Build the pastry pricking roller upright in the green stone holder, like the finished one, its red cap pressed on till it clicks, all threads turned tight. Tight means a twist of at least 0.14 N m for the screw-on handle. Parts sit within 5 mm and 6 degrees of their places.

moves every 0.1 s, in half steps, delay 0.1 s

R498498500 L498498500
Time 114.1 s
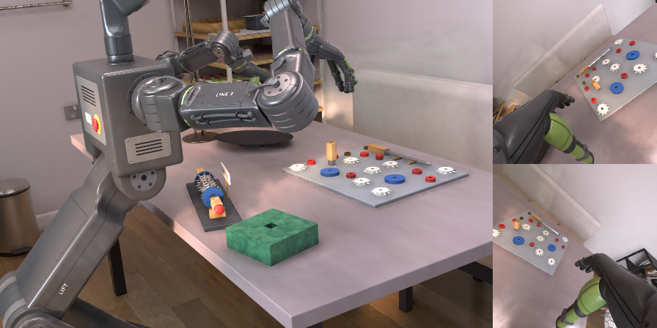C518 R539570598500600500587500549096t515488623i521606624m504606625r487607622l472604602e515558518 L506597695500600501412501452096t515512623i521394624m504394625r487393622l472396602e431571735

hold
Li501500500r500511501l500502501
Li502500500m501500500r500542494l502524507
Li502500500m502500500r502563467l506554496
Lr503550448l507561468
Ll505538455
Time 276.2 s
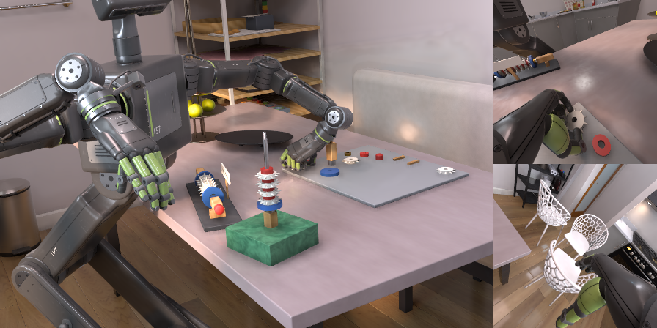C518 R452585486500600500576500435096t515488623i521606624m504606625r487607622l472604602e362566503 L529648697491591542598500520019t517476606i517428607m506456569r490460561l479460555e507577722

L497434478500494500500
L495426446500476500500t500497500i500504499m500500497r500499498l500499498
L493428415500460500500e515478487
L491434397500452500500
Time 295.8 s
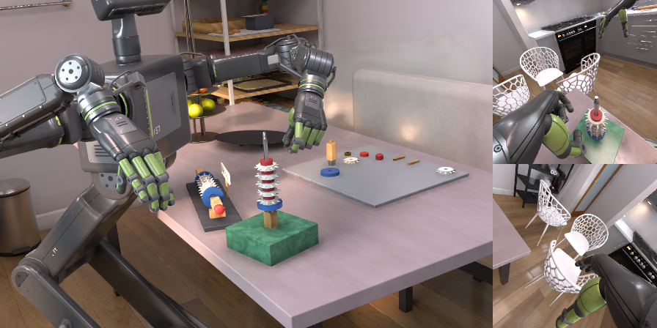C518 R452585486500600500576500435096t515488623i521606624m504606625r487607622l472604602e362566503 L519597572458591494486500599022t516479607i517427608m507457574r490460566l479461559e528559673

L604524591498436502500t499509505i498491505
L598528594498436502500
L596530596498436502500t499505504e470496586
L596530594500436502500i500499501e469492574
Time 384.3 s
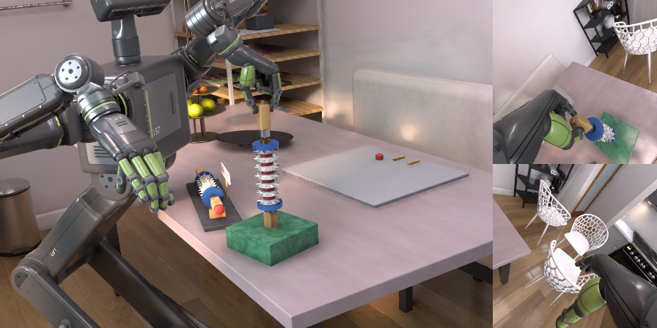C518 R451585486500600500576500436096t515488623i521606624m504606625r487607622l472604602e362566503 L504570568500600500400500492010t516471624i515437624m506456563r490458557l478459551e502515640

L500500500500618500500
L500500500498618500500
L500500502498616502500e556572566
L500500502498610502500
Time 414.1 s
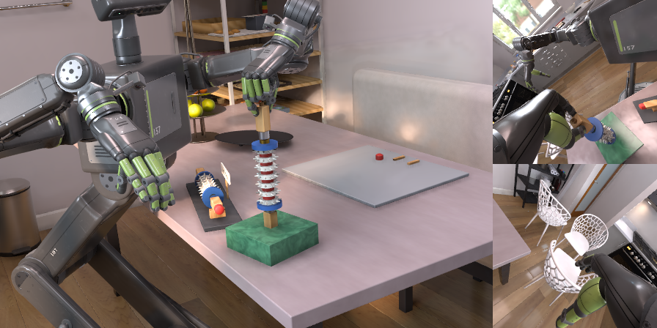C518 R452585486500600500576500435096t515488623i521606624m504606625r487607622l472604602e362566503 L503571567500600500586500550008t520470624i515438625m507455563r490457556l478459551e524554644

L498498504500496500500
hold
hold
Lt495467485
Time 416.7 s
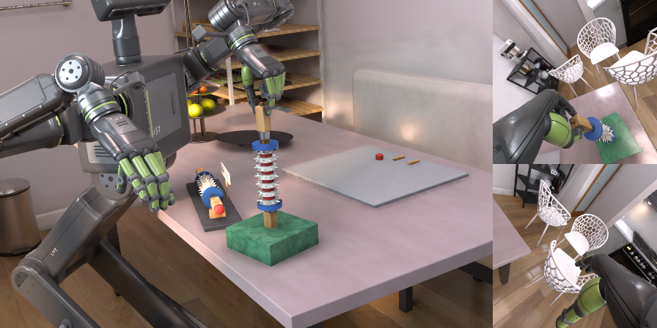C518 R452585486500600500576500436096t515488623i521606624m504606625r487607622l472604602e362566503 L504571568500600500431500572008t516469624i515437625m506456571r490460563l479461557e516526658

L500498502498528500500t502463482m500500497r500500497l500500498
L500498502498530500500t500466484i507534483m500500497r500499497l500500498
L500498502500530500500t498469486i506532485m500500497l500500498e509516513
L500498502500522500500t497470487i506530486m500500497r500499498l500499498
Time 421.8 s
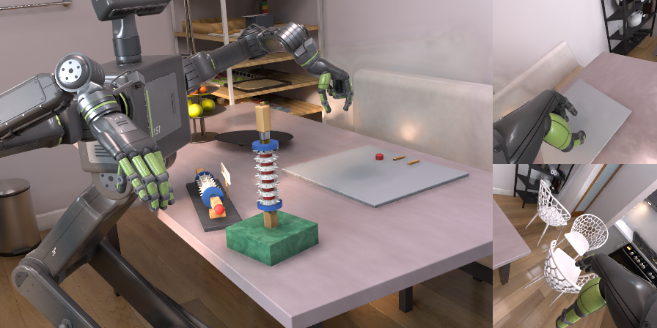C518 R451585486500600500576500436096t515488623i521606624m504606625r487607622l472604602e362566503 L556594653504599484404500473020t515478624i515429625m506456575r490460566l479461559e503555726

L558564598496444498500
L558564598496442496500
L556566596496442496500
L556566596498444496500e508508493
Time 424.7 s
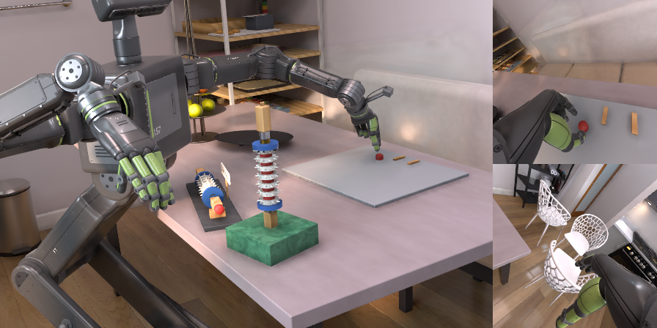C518 R452585486500600500576500436096t515488623i521606624m504606625r487607622l472604602e362566503 L592638705525597493472500404020t515478624i515429625m506456575r490460566l479461559e509570720

L500526500t501495500i500504500
L498514502
L500506500t500495500i499504500
Lt500496500i500504500
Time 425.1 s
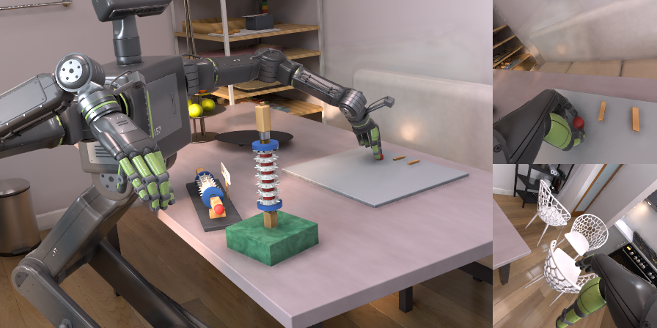C518 R452585486500600500576500435096t515488623i521606624m504606625r487607622l472604602e362566503 L593644705525597493472500404015t515474624i515431625m506456575r490460566l479461559e511571718

Lt500496500i500504500
Lt500496500i500505500
Lt500500499i500501500
Lt500494498i501507498m500500498r500500499l500500499
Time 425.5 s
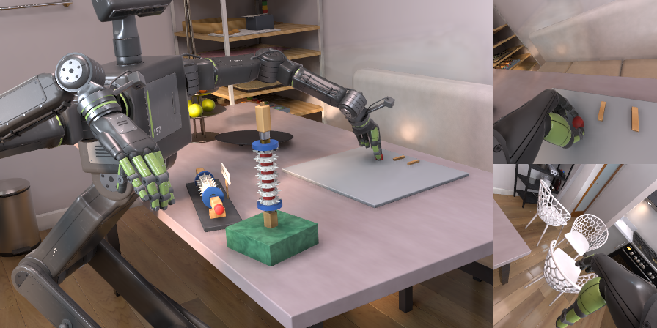C518 R452585486500600500576500435096t515488623i521606624m504606625r487607622l472604602e362566503 L593645705525597493472500404010t515471624i515435626m506456575r490460566l479461559e511571718

Lt501487496i502513496m500500497r500500497l500500497
Lt501483495i502516494m500500497l501500497
Li502515495m500500497r500500497
Lt502484495m500500497r500500497l501499498
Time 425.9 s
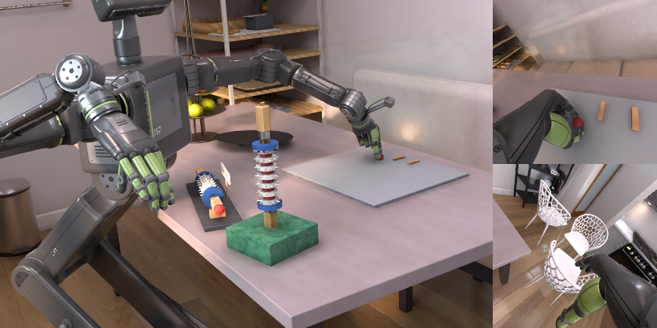C518 R452585486500600500576500436096t515488623i521606624m504606625r487607622l472604602e362566503 L593645705525597493472500404008t515470624i515437625m506456572r490460564l479461557e511571718

L500492500m500500497l501499498
L498482500m500500497r500500497l500500498
L495456492m500500497l500500498
L487432479500504500500m500500497r500499497l500500498
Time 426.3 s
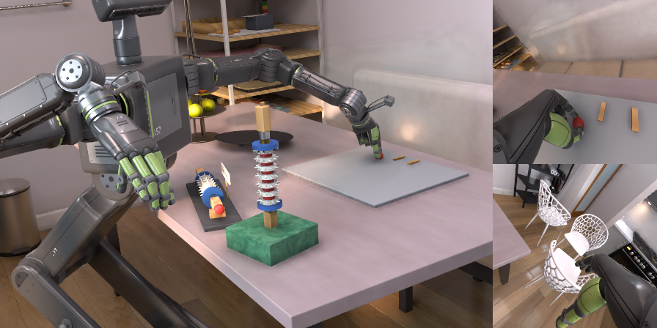C518 R452585486500600500576500436096t515488623i521606624m504606625r487607622l472604602e362566503 L593643705525597493472500404008t515470624i515437625m507456568r490460561l479460555e510571719

L469424450500520500500
L453426425500536500500m500500497r500499498l500499498
L442430410500546500500e470476528
L440432404500548500500m500499498r499499498e477474521
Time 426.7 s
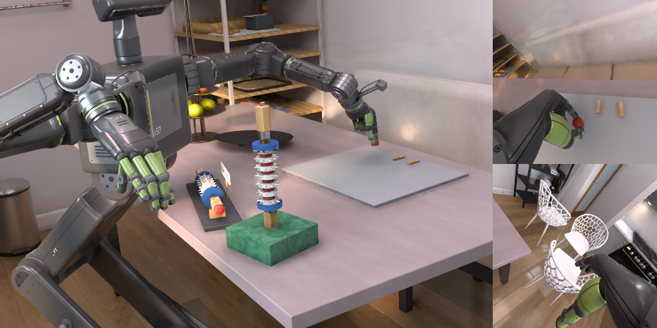C518 R452585486500600500576500435096t515488623i521606624m504606625r487607622l472604602e362566503 L587628695524597489459500409008t515470624i515437625m507456565r490459558l479460552e506566724

L440436402500548502500
L442436402500550502500
L442436404498550502500
L442436404498550502500
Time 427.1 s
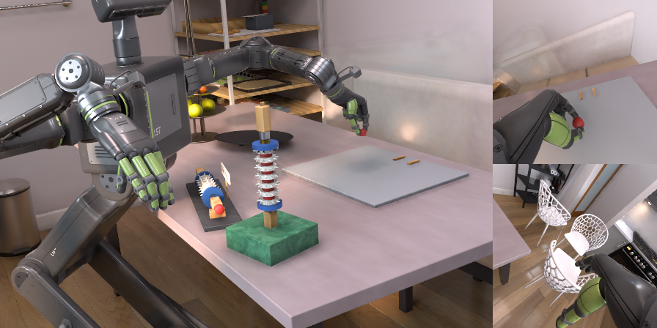C518 R451585486500600500576500436096t515488623i521606624m504606625r487607622l472604602e362566503 L574614675519597482430501429008t515470624i515437625m507455563r490458556l478459551e502562727

L442436404500550502500
L442436402500550500500e511474489
L442436404498548500500e515468479
L442434404498548502500
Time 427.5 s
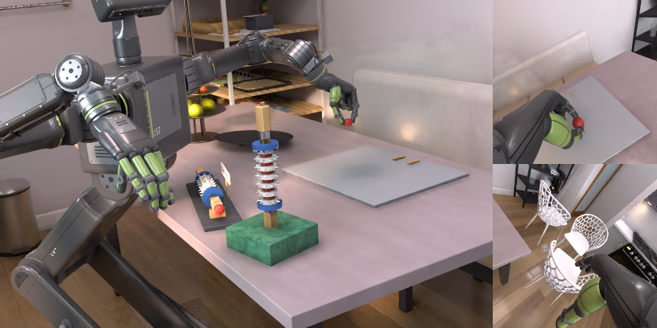C518 R452585486500600500576500436096t515488623i521606624m504606625r487607622l472604602e362566503 L559599651510597477407501463008t515470624i515437625m507455563r490458556l478459551e504556725

L442436404500548502500
L442436402498550500500
L444436402498550500500e525460457
L444434404500548502500
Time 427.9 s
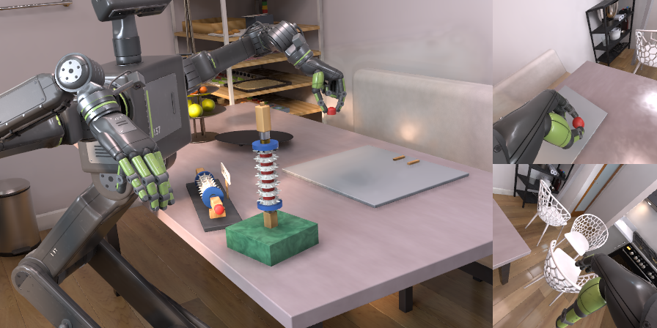C518 R451585486500600500576500435096t515488623i521606624m504606625r487607622l472604602e362566503 L547587633502597475400501493008t515469624i515437625m507455563r490458556l478459551e508551719

L444434404500548502500
L442436404498548502500
L444436404498548500500e522458435
L444436404498548500500
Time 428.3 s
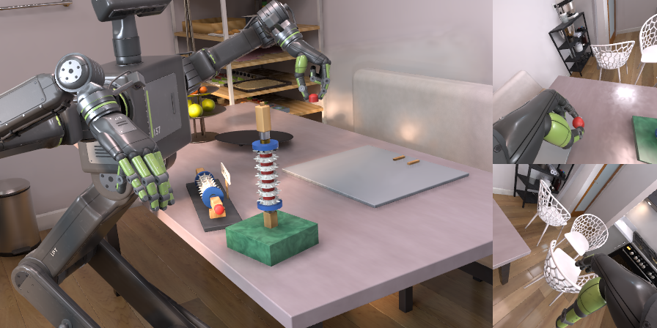C518 R451585486500600500576500435096t515488623i521606624m504606625r487607622l472604602e362566503 L534573612492597476404500529008t515470624i515437625m507455563r490458556l478459551e514543707

L442438402498548500500
L440448400498548502500
L440464400498548502500
L442478404498542500500e514484413
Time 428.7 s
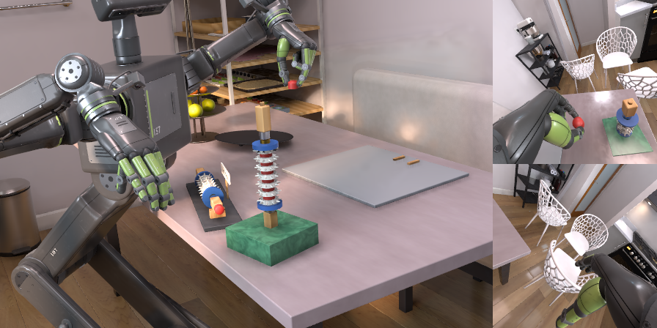C518 R451585486500600500576500435096t515488623i521606624m504606625r487607622l472604602e362566503 L521561591484597480421500561008t515470624i515437625m507455563r490458556l478459551e518535690

L451492421498526500500e505482426
L462502443498510500500
L478504469498502500500
L491502487
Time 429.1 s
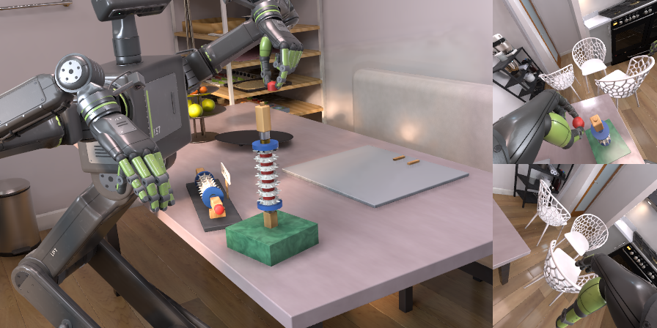C518 R452585486500600500576500435096t515488623i521606624m504606625r487607622l472604602e362566503 L510559573480597484435500576008t515470624i515437625m507455563r490458556l478459551e520531674

L498500498
hold
hold
hold
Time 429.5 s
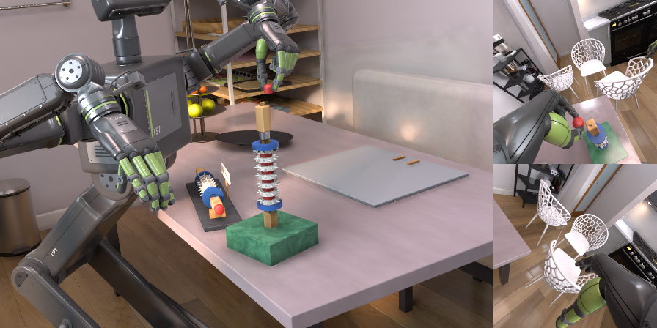C518 R452585486500600500576500436096t515488623i521606624m504606625r487607622l472604602e362566503 L508559571480597483435500576008t515470624i515437625m507455563r490458556l478459551e520531672

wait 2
L502498504
hold
L500500504
hold
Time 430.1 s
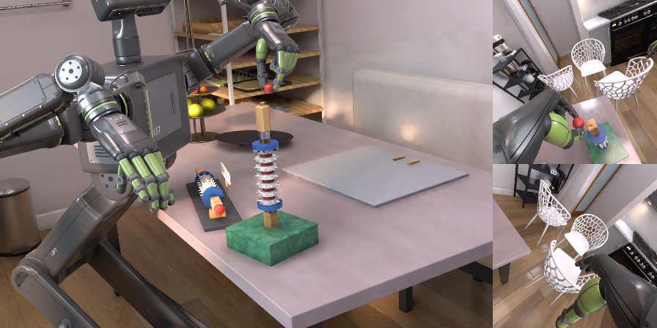C518 R452585486500600500576500435096t515488623i521606624m504606625r487607622l472604602e362566503 L508559571480597483435500576008t515470624i515437625m507455563r490458556l478459551e520531672

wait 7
L498498500
L494500498
L492502495
L490502495
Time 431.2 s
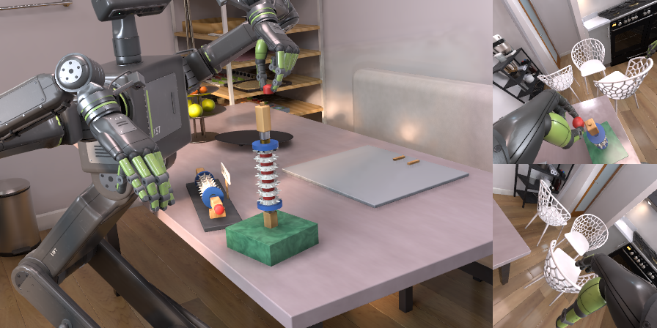C518 R452585486500600500576500435096t515488623i521606624m504606625r487607622l472604602e362566503 L508559571480597483435500576008t515470624i515437625m507455563r490458556l478459551e520531672

L490502495
L492502497
L492502497
L492502497
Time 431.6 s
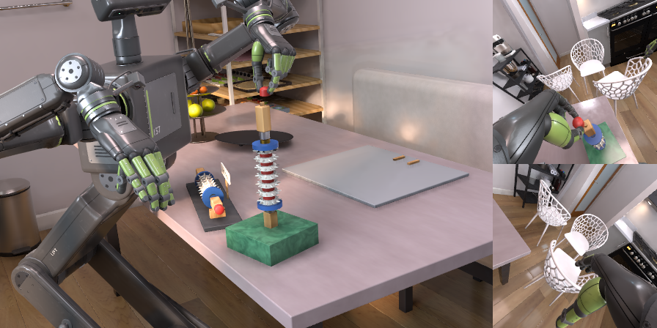C518 R452585486500600500576500435096t515488623i521606624m504606625r487607622l472604602e362566503 L506560570481597483435500576008t515470624i515437625m507455563r490458556l478459551e520531670

L492504495
L494506498
L496508500
L498510500
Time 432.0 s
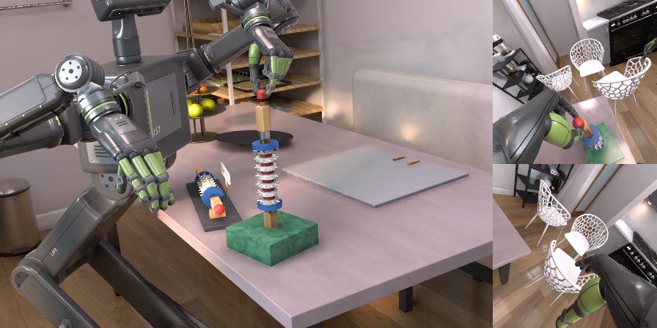C518 R452585486500600500576500435096t515488623i521606624m504606625r487607622l472604602e362566503 L504561569481597483435500576008t515470624i515437625m507455563r490458556l478459551e519531669

L498508502
L500506502
L500506502
L500506502
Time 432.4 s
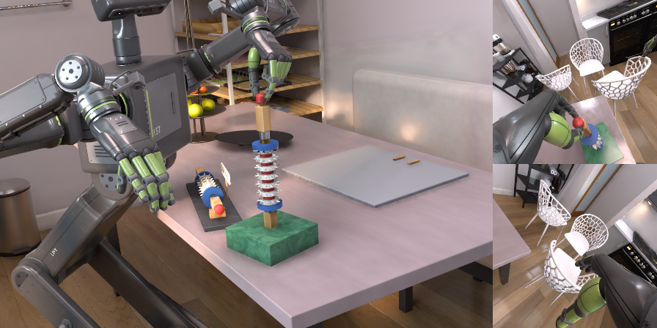C518 R452585486500600500576500435096t515488623i521606624m504606625r487607622l472604602e362566503 L504563568481597483435500576008t515470624i515437625m507455563r490458556l478459551e520531669

L500506502
L500504502
L500504504
L502506504
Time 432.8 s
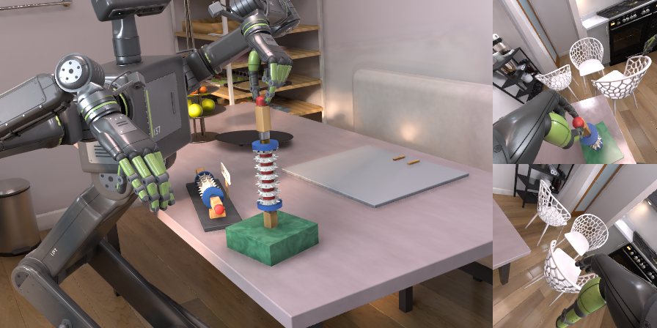C518 R452585486500600500576500436096t515488623i521606624m504606625r487607622l472604602e362566503 L504565568480597483435500576008t515469624i515437625m507455563r490458556l478459551e520532668

hold
L500498502
hold
hold
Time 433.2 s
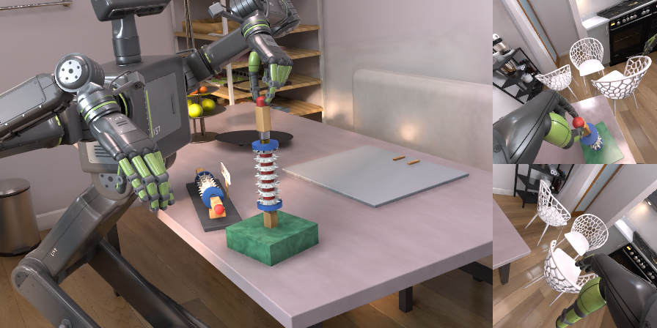C518 R451585486500600500576500436096t515488623i521606624m504606625r487607622l472604602e362566503 L504565568480597483435500576008t515469624i515437625m507455563r490458556l478459551e520532669

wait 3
Lt502487497i502512497r500499500l500499500
Lt501495499i501504499
L500498502t500501500i500499500r500501500l500501500
L500494502504500496500t500503500i500498500r500501500l500501500
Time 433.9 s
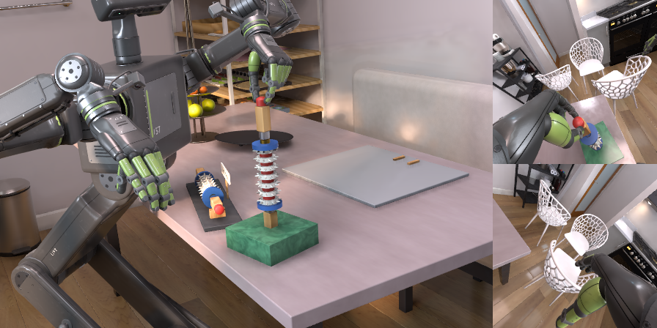C518 R452585486500600500576500435096t515488623i521606624m504606625r487607622l472604602e362566503 L504565568481597483435500576009t516470624i515436625m507455563r490458556l478458551e520532669

L500488500509500491500
L498486498511500489500
L498486500511500489500t500501500i500499500m500500502r500500501l501500501
L498486500511500487500t500499500i500501500m499501511r500501506l501502506
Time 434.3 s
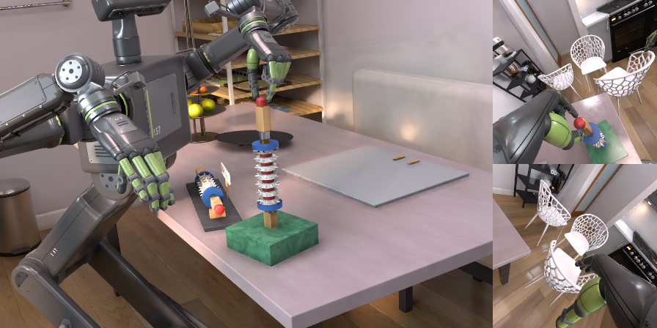C518 R452585486500600500576500435096t515488623i521606624m504606625r487607622l472604602e362566503 L504563568486598488435500576013t516472624i515434625m507455563r490459556l478459551e519529666

L498486500511500487500t499496500i500504500r500501510l501502508
L498486500511500487500
L498488500509500489500t500496500i500504500r500500504
L498490500507500490500t500497500i500504500m500500501
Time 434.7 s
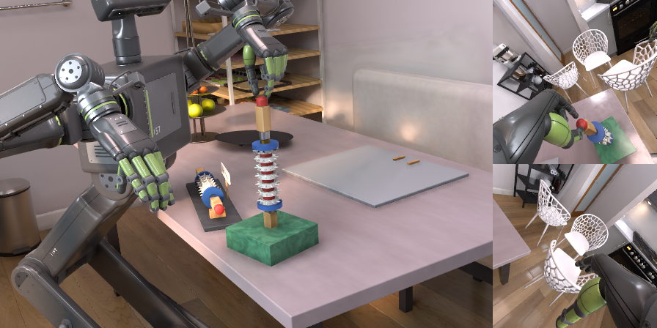C518 R452585486500600500576500435096t515488623i521606624m504606625r487607622l472604602e362566503 L504561568495600496435500576008t515470624i516437625m506456573r490460565l478461559e515524661

L500492502504500494500t500497500i500504500
Lt500497500i500505500
Lt500497500i501505500
Lt500497500i501505500
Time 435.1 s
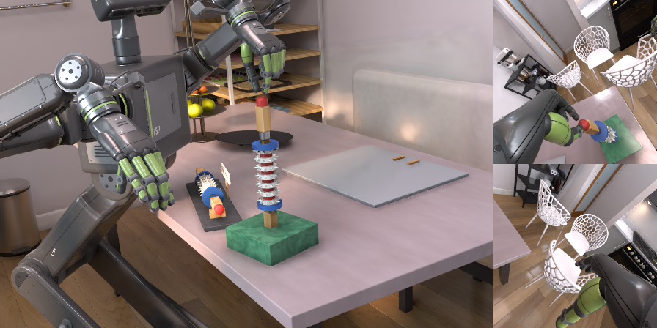C518 R451585486500600500576500435096t515488623i521606624m504606625r487607622l472604602e362566503 L504559568500600500435500576002t515466624i516442625m506456574r490460566l479461559e514522660

Lt500497500i501505500
L500500502t500501500i500504500
L500502502t500495499i500506498m500500499r500500499
L500506502t501487496i502513495m500500497r500500497l501499498
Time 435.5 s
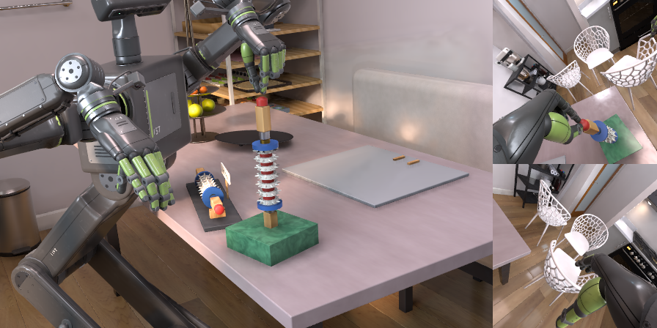C518 R452585486500600500576500436096t515488623i521606624m504606625r487607622l472604602e362566503 L504559568500600500435500576000t515463624i517447626m506456574r490460566l479461559e514522660

L502508502t502480493i504519491
L502510502t502485495i503514494m500500497r500500497l501499497
L500510502t501495498i501505498m500500497r500500497
L500510502t500499500i500501500m500500497r500500497l500500498
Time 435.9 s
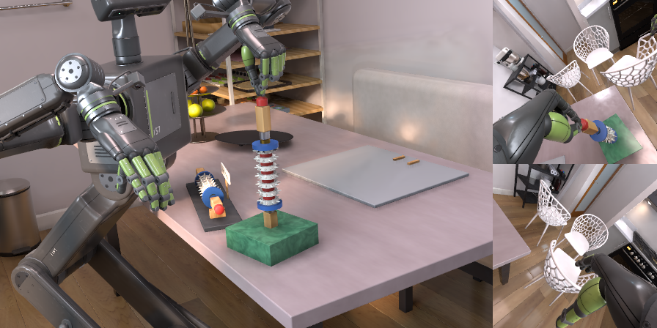C518 R452585486500600500576500436096t515488623i521606624m504606625r487607622l472604602e362566503 L504561568500600500435500576000t515460623i517451625m506456571r490460563l479460557e514523660

L500512502t501496498i501504498m500500497r500500497l500500498
L500516504r500499498l500499498
L500518504r500499500l500499500
L502520502t501494499i501506498m500500501l500500501
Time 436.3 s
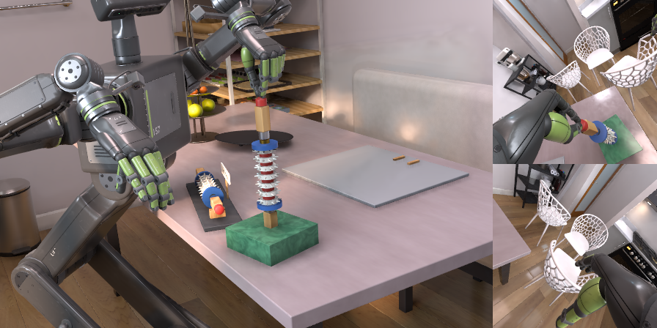C518 R451585486501600500576500435096t515488623i521606624m504606625r487607622l472604602e362566503 L504562568500600499435501576000t515461623i517449625m506456567r490460560l479460554e515523660

Lr500500501
Lm500500502r500500501
hold
hold
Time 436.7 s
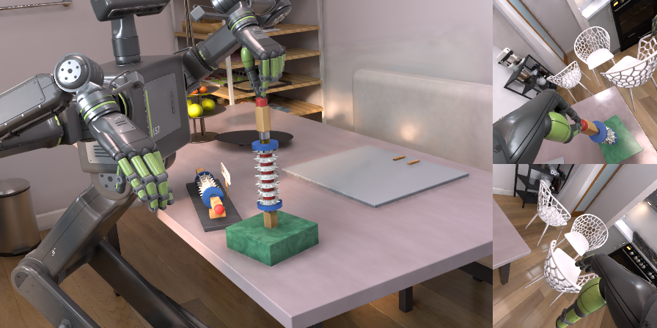C518 R451585486501600500576500436096t515488623i521606624m504606625r487607622l472604602e362566503 L504562568500600498435501576000t515461624i517449625m506456569r490459561l478460555e515523660

L502522504
L502526504
L502528502
L502530502
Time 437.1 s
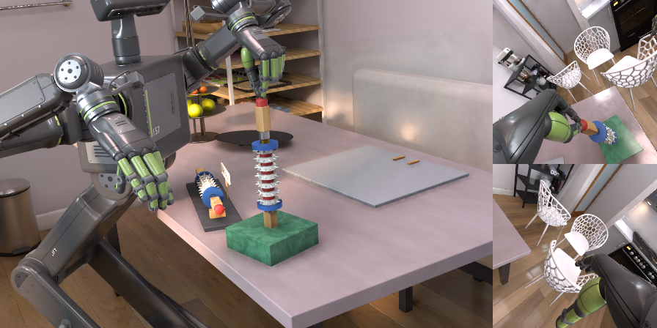C518 R451585486501600500576500435096t515488623i521606624m504606625r487607622l472604602e362566503 L504562568500600498435501576000t515460624i517448625m506456569r490459561l478460555e515524660

hold
hold
L502522502
L500514502l501500501
L500506502t501500499i500501499m500500501r500500501
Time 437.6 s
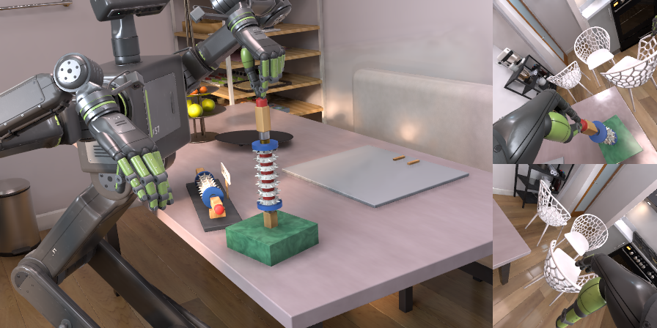C518 R451585486501600500576500435096t515488623i521606624m504606625r487607622l472604602e362566503 L504562568500600499435501576000t515460624i517448625m506456569r490459561l478460555e515523659

L500498504t501509500i499491500m500500503r500500502l500500502
L500496504t500514501i498483500m500500505r500500503
Lt500515501i498482500m500500502l500500502
Lt500508500i499489500m500500502r500500502l500500502
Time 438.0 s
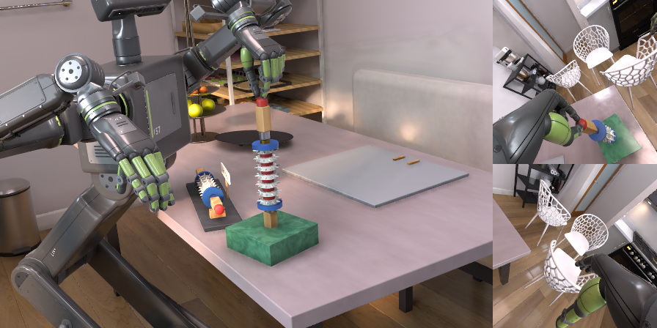C518 R452585486500600500576500435096t515488623i521606624m504606625r487607622l472604602e362566503 L503562568500600500435500576004t515467624i516441625m506456572r490459563l478460557e514523659

Lt500503500i500496500
L500500502r500501501
Lr500501501l501501501
L502504502i500501500
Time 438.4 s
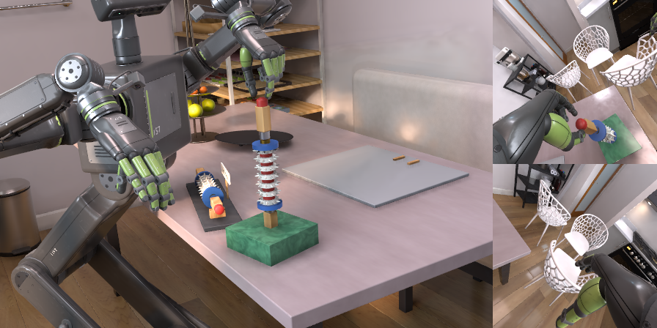C518 R452585486500600500576500436096t515488623i521606624m504606625r487607622l472604602e362566503 L503562568500600500435500576017t515476624i515430625m506456574r490460566l478460559e514523659

L502506504e498496500
L500508504
L500508504t500495500i499504500
L500508504
